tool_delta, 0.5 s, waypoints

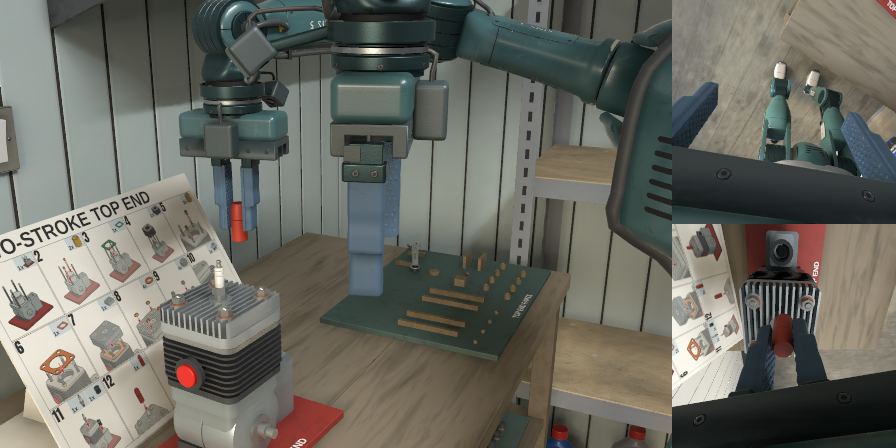R -111 226 764, 1 100 -1, 97 -1 -26, 17. L 28 157 465, 0 100 0, 17 0 99, 110. Base. Camera 516, 0 29 96, 100 0 0

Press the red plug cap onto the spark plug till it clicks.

R466487506500499499483 L500500500 B500500500
